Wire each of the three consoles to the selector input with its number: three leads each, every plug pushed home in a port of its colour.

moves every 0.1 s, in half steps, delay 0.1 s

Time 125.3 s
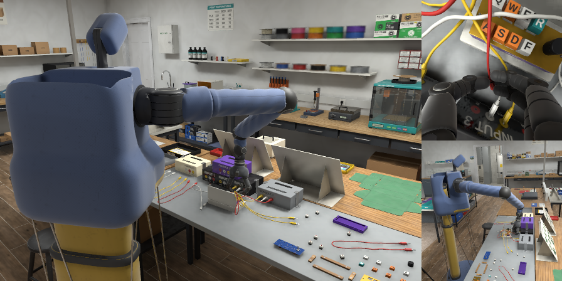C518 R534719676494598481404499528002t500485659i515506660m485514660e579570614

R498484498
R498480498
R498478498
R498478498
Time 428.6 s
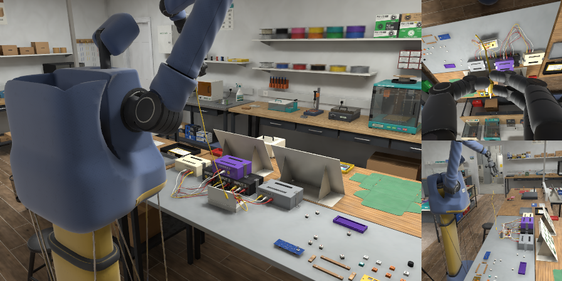C518 R481549649526595518440501580001t500485659i515505660m485512660e516440545

R437552555502492502500e488514580
R443554556502492502500e486516582
R448556558500492502500e484518584
R450558559500492502500e485524586
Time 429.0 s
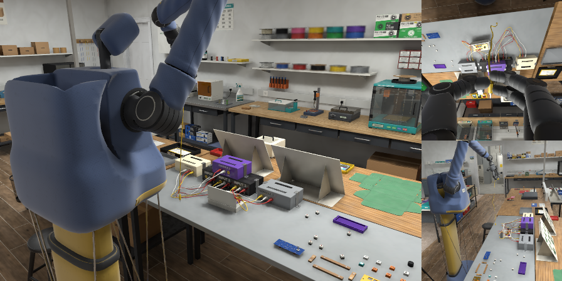C518 R468561661524595519435501576001t500485659i515504660m485512660e510442564

R454560561502494502500e483528586
R458562563502494502500e480530584
R460562562
R460562562502496500500
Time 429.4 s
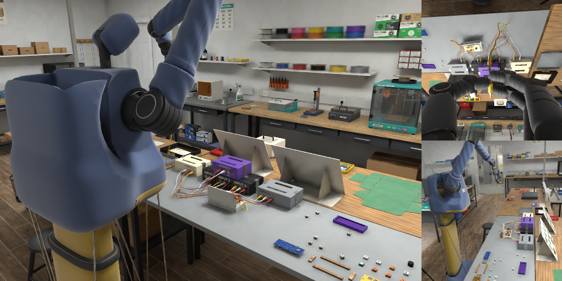C518 R459575675523595520432501573001t500485659i515504660m485512660e504448583

R460562562
R462562560e472540579
R462564560500498502500e470542577
R460564560498498502500e472546577
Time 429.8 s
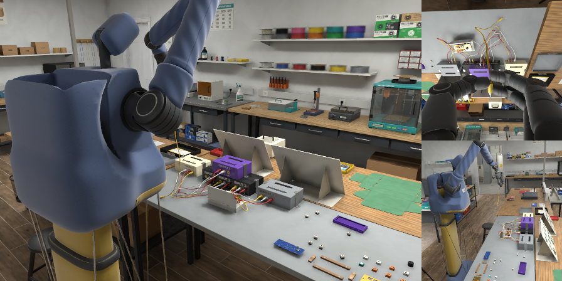C518 R451589689522595520431501572001t500485659i515504660m485512660e496456601

R462566558498498502500e472552577
R463570556496498502500e475556575
R465574552496500504500e477562573
R468578545494500505500e481564568
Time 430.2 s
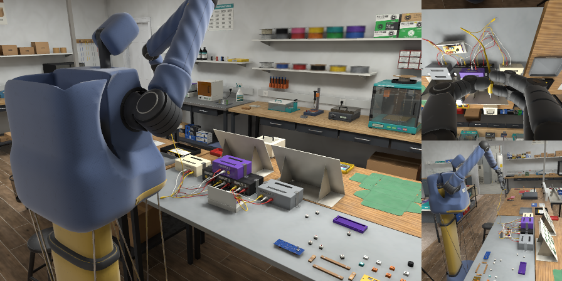C518 R442604701520596517430502571000t500485659i515504660m485512660e489468618

R476582539494500505500e484566564
R479584534494500505500e488568562
R486588525492498505500e494572557
R494592519492498505500e499572552
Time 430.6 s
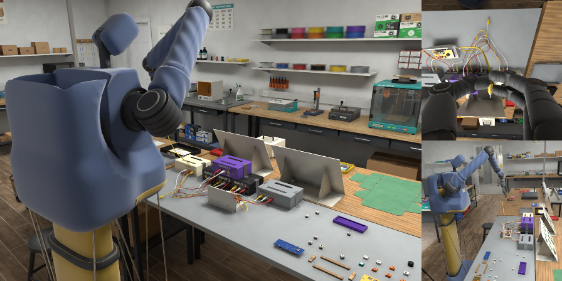C518 R437623710517598511430504571000t500485659i515504660m485512660e485482631

R501594514494500505500e505572548
R505586510496500502500e506568542
R504552502498500500500e504544524
R500514498e505516508
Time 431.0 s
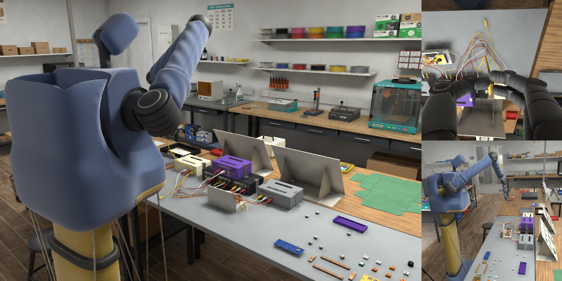C518 R437643713514599506430506571000t500485659i515504660m485512660e485495639

Re504504502
hold
hold
hold
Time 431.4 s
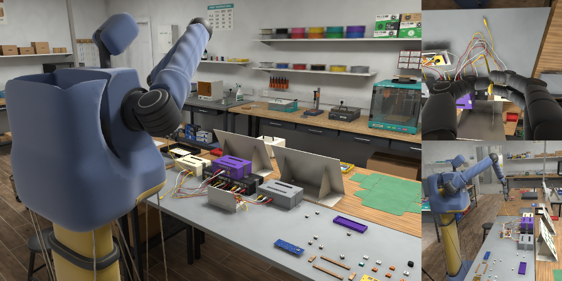C518 R437643712514599507430506571000t500485659i515504660m485512660e485495639

R502500500
hold
R500498498
hold
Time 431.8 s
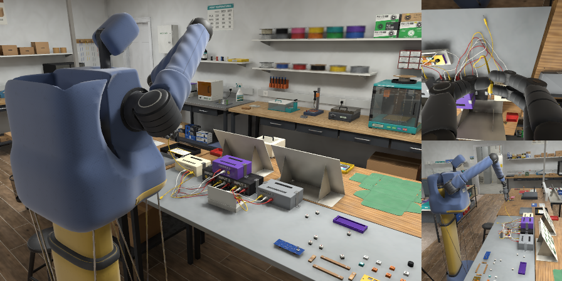C518 R438644713514599506430506571000t500485659i515504660m485512660e486495639

hold
R510538499496500502500
R522578500494500503500
R532592501494500501500e540594534
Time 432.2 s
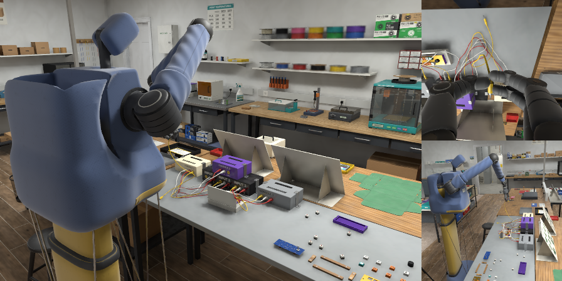C518 R440649712514599504430506571000t500485659i515504660m485512660e488502642

R538586502494500499500e563614530
R544584498494500499500e571626525
R548582495494500499500e562622518
R550580495494500497500e545604512
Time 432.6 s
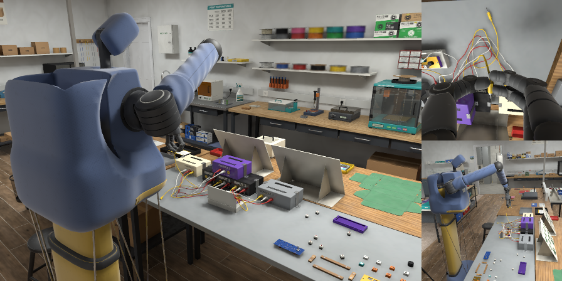C518 R449669713513599499430510570000t500485659i515504660m485512660e502527647

R550578497494500497500e521584512
R547578503493500495500e515584511
R549580507493500495500e517594508
R547582509494498497500
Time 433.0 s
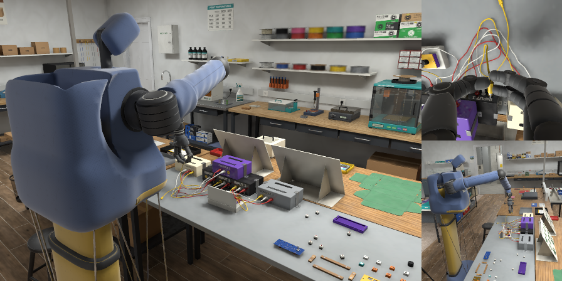C518 R460687713515599493430516570000t500485659i515504660m485512660e507546649

R548578513496498496500
R540570518498500496500
R536562520
R530552521500500498500e498576504
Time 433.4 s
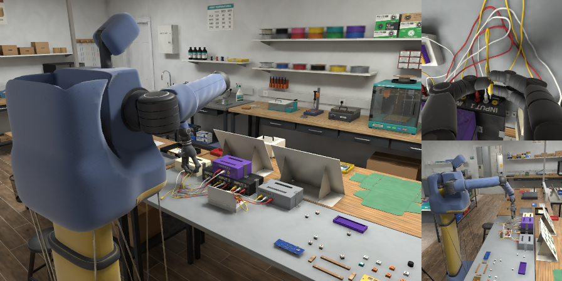C518 R470704717517598489430520569000t500485659i515504660m485512660e505560651

R524544522e494570505
R520538520e485548508
R514528519
R509520513
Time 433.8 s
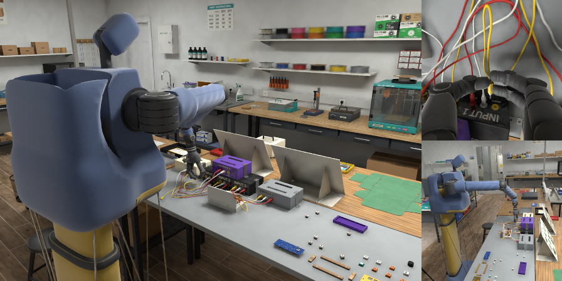C518 R476714722517598488430521569000t500485659i515504660m485512660e504570651

R507512509
R502504504
R500500500
hold
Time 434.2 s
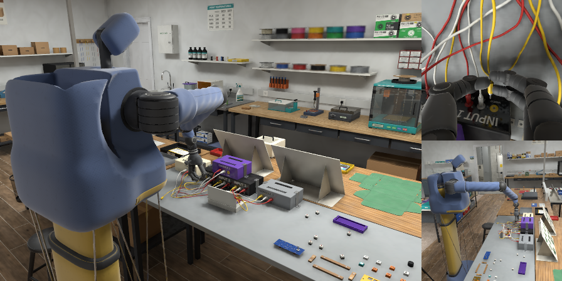C518 R478717723518598489430520569000t500485659i515504660m485512660e503572651

hold
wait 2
R496498498
R496496498
hold
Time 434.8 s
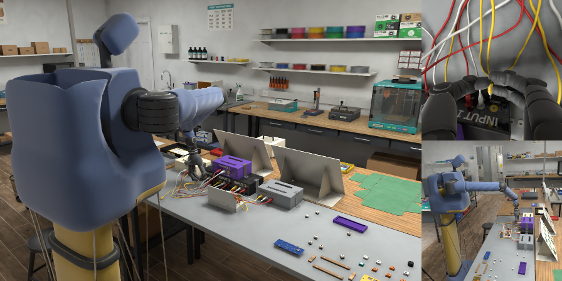C518 R477717723518598489430520569000t500485659i515504660m485512660e503572651

hold
hold
R499500508498498500500
R500500518496496502500e479530506
R504500520e484534504
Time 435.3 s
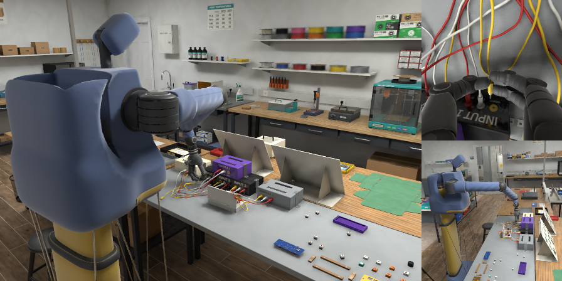C518 R477717725517598488429521568000t500485659i515504660m485512660e501574652

R509498513e490526503
R511496511
R511498511
R507498509
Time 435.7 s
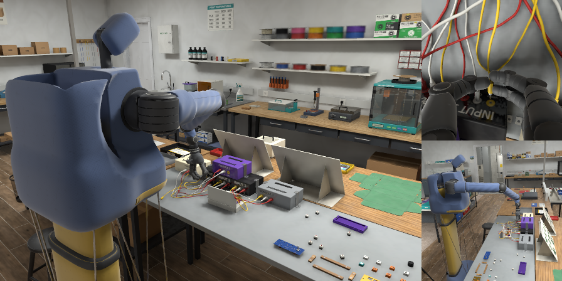C518 R480717728517598487429521567000t500485659i515504660m485512660e500577652

R505496506
R505496506
R504498504
hold
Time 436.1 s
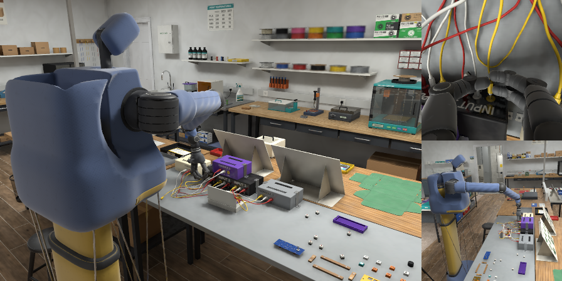C518 R481717730517598488429521567001t500485659i515504660m485512660e499578652

hold
R500496500t500506497i500497498m500495498
R500494502t500511494i500493496m500491496
R502494502t500516490i500488493m500486493
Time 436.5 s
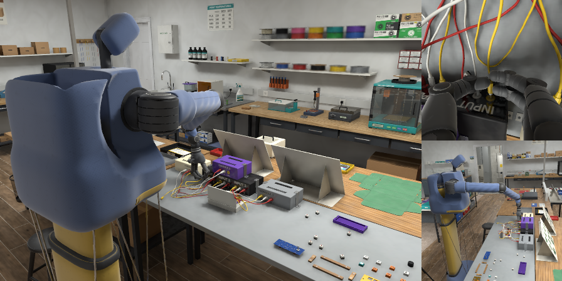C518 R481717730517598488429521567000t500485659i515504660m485512660e499578652

R502496504t500518488i500487492m500485491
R507498505i500487492m500484491
R509498509t500518488
R511496509m500484491
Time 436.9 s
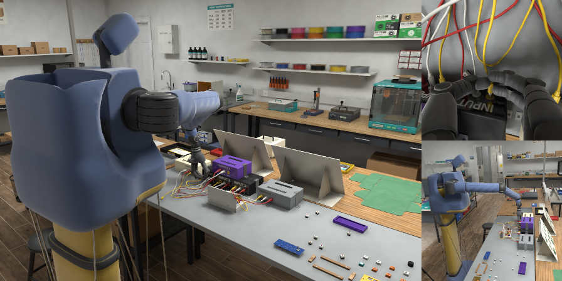C518 R482717731517598488428521567000t500486659i515502659m485512661e498578653

R511496509i500488492m500484491
R511496509t500518487
R509496507
R504496502i500488492
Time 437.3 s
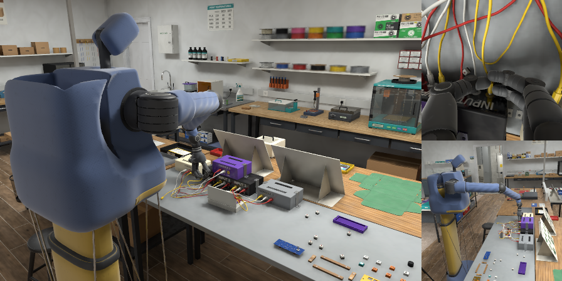C518 R483717733517598488429521567000t500486660i515502659m485512661e498579653

R500496498
R498496496
R497496494
hold
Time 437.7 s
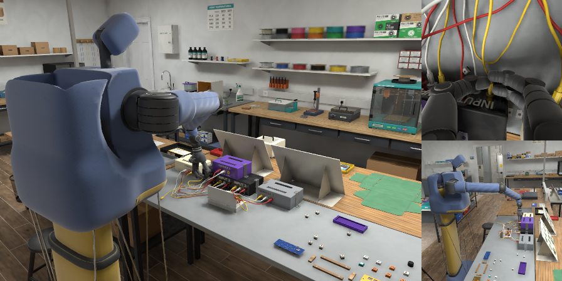C518 R483717733517598488429521567000t500486660i515502659m485512661e498578653

hold
hold
hold
Rt500515489i500491494m500486492
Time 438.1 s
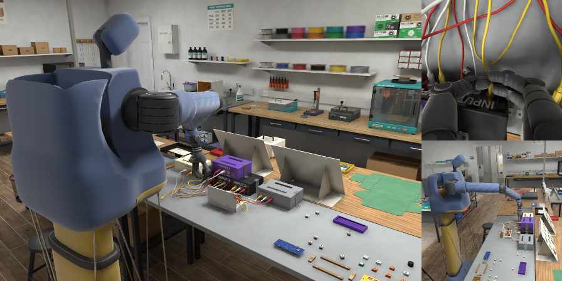C518 R483717732517598488429521567000t500487660i515502659m485512661e498578653

Rt500506495i500503498m500495496
Rt500496499i500513500m500504498
Rt500494500i500515501m500506499
Rt500493500i500514501m500506499
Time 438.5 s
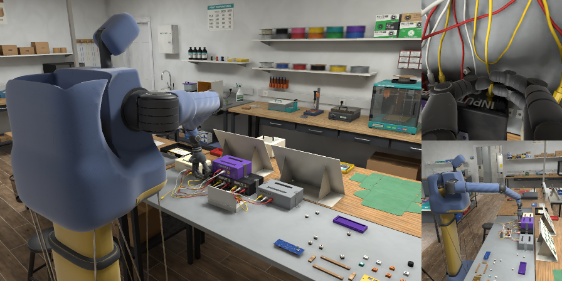C518 R483717732517598488429521567003t500485658i515509659m485513660e499578653

Rt500496500i500507501
R498498498i500502500m500501500
Rt500501500
R494486497500500502500
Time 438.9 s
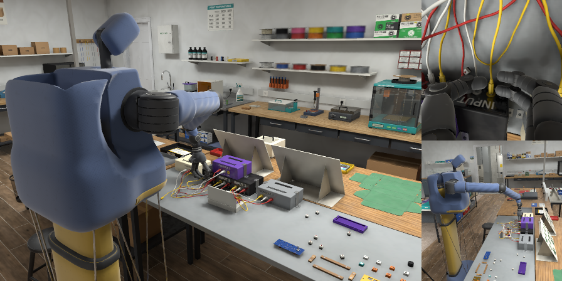C518 R483717732517598488429521567016t500480659i515518660m485518660e499578653

R487470491
R477462476507500507500
R466460459514502517500
R469460453516502522500e612468453
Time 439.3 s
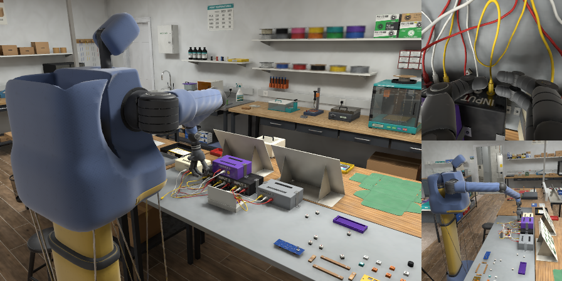C518 R479711729513599491428515568014t500481659i515518660m485518660e511571648

R473468456514500521500
R481478472510500515500
R487490489
R492498499
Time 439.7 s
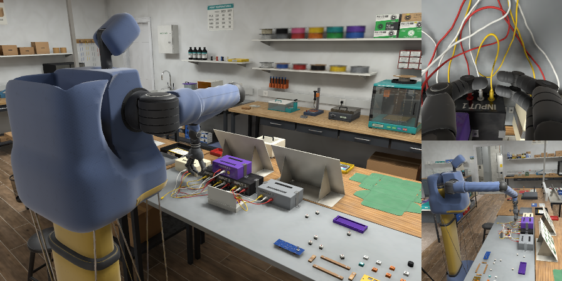C518 R474706722501600501427500569014t500481659i515518660m485518660e525568641

hold
hold
R493494495500490500500
R483488488500476500500
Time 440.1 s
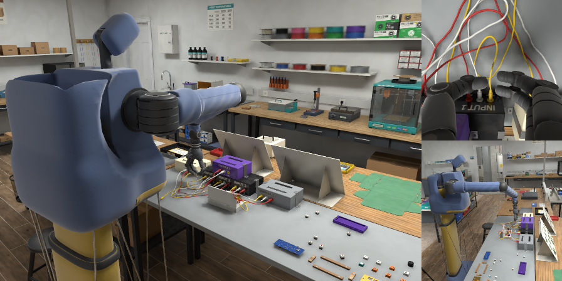C518 R474706722500600500427500568014t500481659i515518660m485518660e526567641

R472488485500454500500
R464494484500432500500e477470514
R462498484500420500500e472464517
R462500482500418500500e471470515
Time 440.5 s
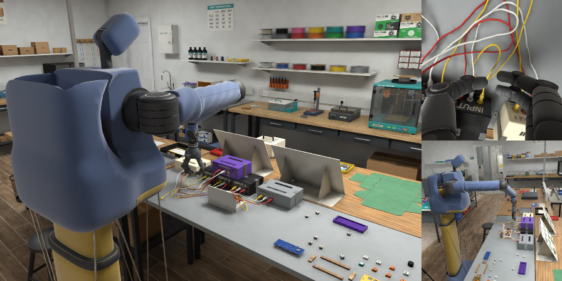C518 R468704718500600500406500533014t500481659i515518660m485518660e522560643

R466500481500416500500e469470515
R468502481500416500500e467466515
R470500483500416500500e473478513
R466504479500416500500e485502508
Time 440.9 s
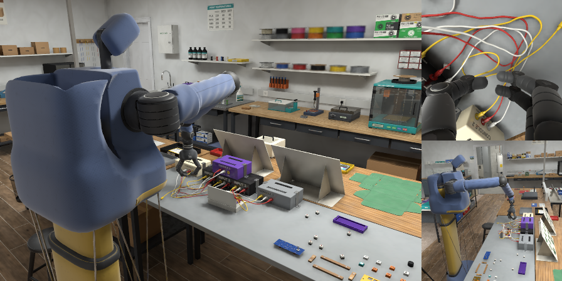C518 R461705714500600500405500470014t500481659i515518660m485518660e516553646

R468502483500416500500e485504508
R468504483500416500500e487510507
R468502483500416500500e492520505
R466506481500416500500e487514507
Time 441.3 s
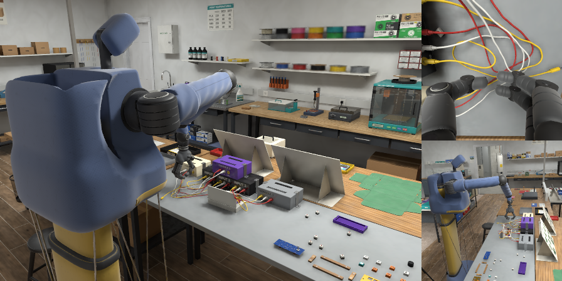C518 R454706711500600500443500418014t500481659i515518660m485518660e514554647

R466506481500416500500e487514507
R466504481502416500500e490514505
R466508479500416500500e496522502
R468506483500416498500e485514508
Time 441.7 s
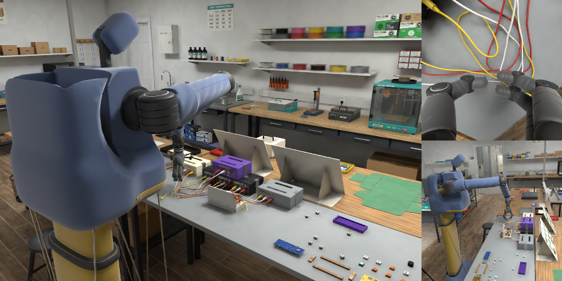C518 R447708707500600500504500400014t500481659i515518660m485518660e511556648

R468506483500416498500e489514507
R466506481500416500500e492520505
R464510480500418500500e490524505
R464508482500418500500e492528505
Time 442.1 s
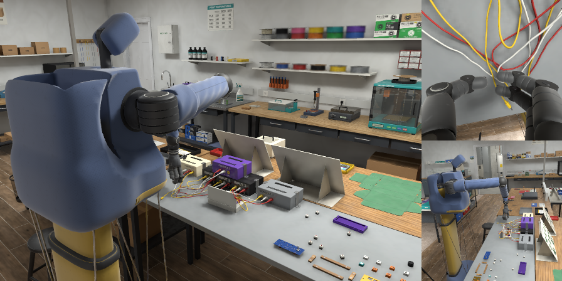C518 R440710703500600499563500422014t500481659i515518660m485518660e509559649

R468510481500430500500
R472512483500450500500e487514507
R479508488500470500500e494520503
Re502516500
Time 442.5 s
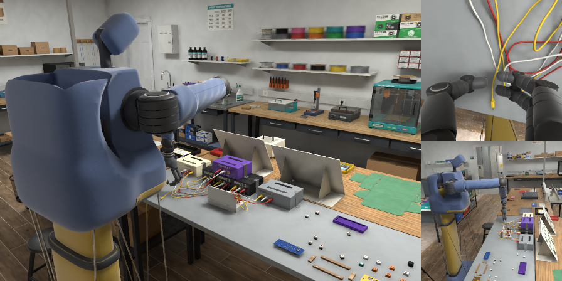C518 R434713699500600499591500459014t500481659i515518660m485518660e506563650

hold
hold
R497500494
R490508477
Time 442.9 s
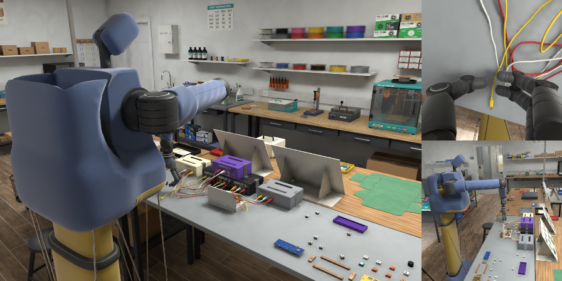C518 R433713699500600499592500462014t500481659i515518660m485518660e507563650

R481516456e515536492
R478522440e525558487
R477524434500498500500e523548488
R478530438
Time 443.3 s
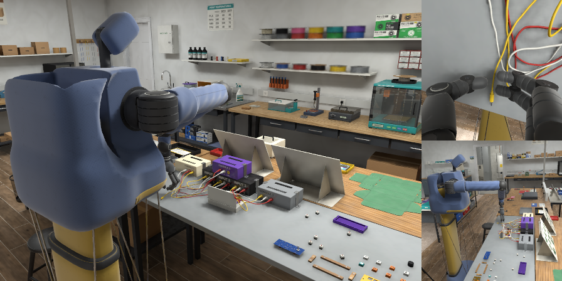C518 R430717689500600499592500462014t500481659i515518660m485518660e511572648

R481530450
R487530469
R495526488
R498514496
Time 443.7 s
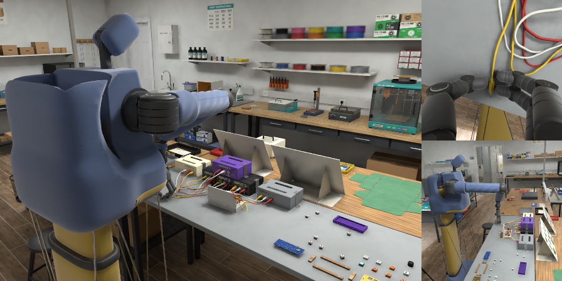C518 R427724680500600500593500462014t500481659i515518660m485518660e510578648

hold
Ri500500501
Rm500500501
Rt500499501
hold
R498500500t500503500i500496500m500496500
Rt500505500i500495500m500495500
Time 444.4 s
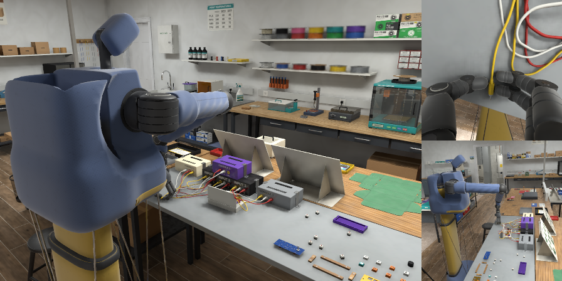C518 R427725680500600499593500462013t500481659i515517660m485517660e510578648

hold
Rt500504500i500495500m500495500
Rt500498500i500495500m500501500
Rm500501500
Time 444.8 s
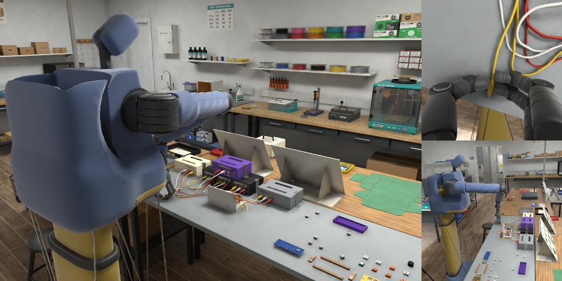C518 R427725680500600499593500462005t500485659i515512660m485513660e510578648

Ri500495500
Ri500495500
hold
Ri500495500
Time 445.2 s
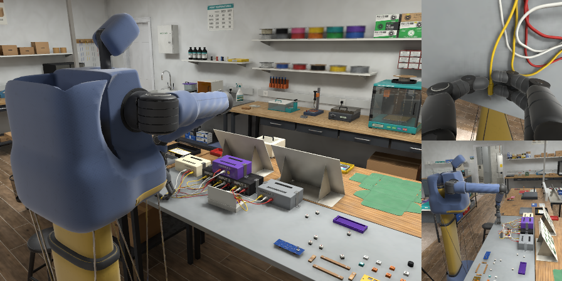C518 R427725680500600499593500462005t500483658i515507660m485514660e510578648

Rt500501500i500498500
Rt500503499m500499499
Rt500504499i500499499m500497499
R498494498
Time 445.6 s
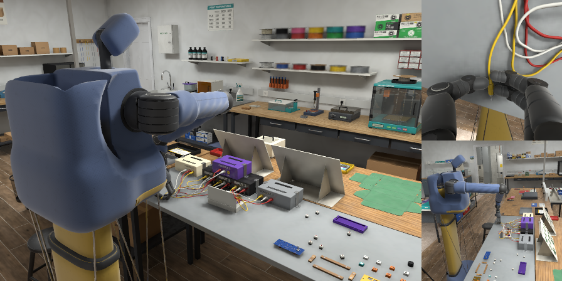C518 R427725680500600500593500462003t500484658i515506660m485514660e510578648

R498488498
R498482500
R498480500m500498500
R498478498
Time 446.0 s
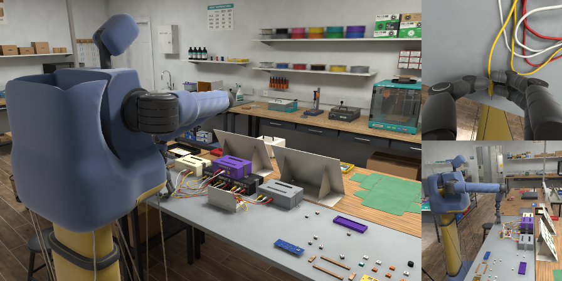C518 R427722680500600500593500462003t500485658i515506660m485514660e511576648

R498480498
R498486500
hold
hold
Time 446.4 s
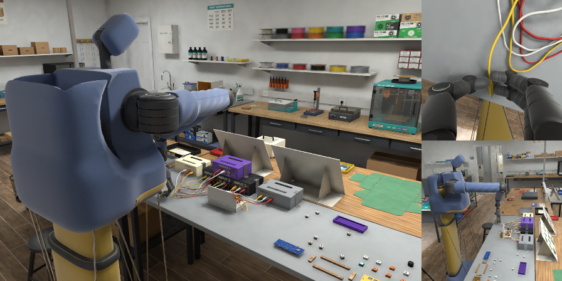C518 R427719680500600499593500462003t500485658i515506660m485514661e511574648

hold
hold
R500488500
R502476500500504498500
R506464499500514498500
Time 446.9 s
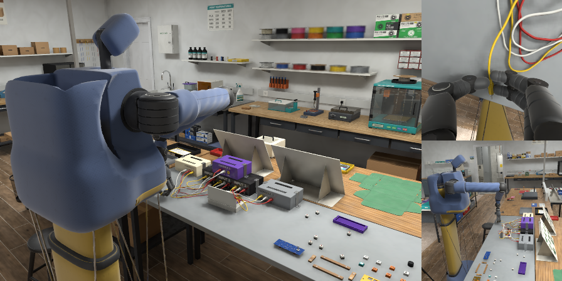C518 R427717680500600499592500461003t500485658i515506660m485514661e512572648

R506456499500524498500
R510444501498536498500
R512436501498546496500
R516434500496554496500
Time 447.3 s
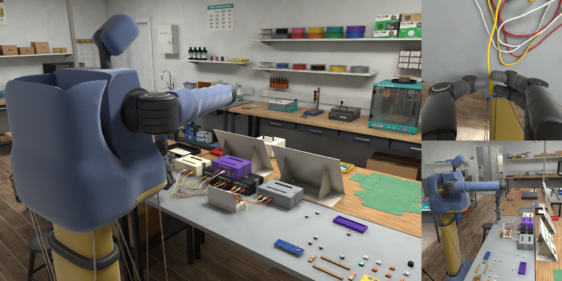C518 R430705680501600499579498438003t500485658i515506660m485514661e516567646

R518434500494560497500m500497498
R522436500494562497500t500503499i500498499e525476487
R526438499494562497500
R532440499494562497500
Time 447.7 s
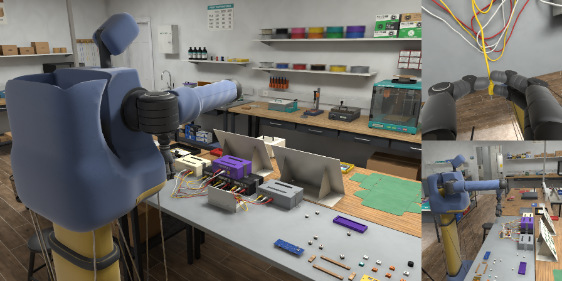C518 R435691680502600494542494410002t500485658i515506660m485514660e522562643

R538446498494562499500m500497499e528442481
R544448498494562499500e526422479
R548450499492562499500e535440472
R552458497492564501500e551474463
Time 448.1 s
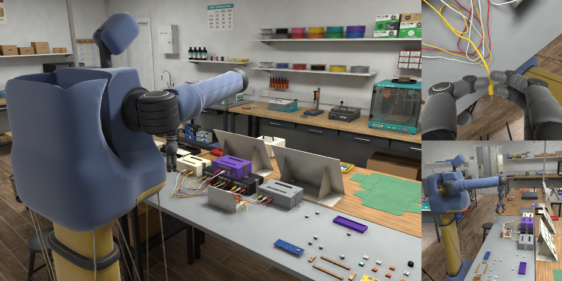C518 R445680680499599490496489401002t500485658i515506660m485514661e530549637

R556462498494564503500e566496453
R560470496494562503500e571510449
R562472496494562503500e567510447
R564476498494562503500e567510443
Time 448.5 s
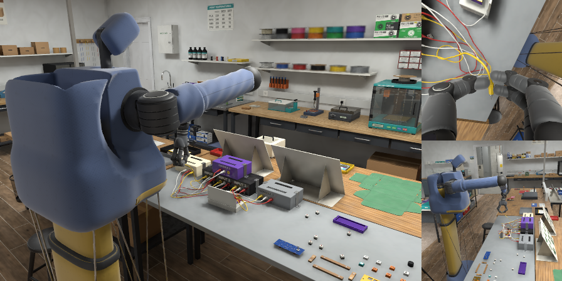C518 R459673679491599488450485415002t500485658i515506660m485514661e545549626

R562478500494562505500
R564484500496562504500
R566488499496562504500
R566490501496562504500
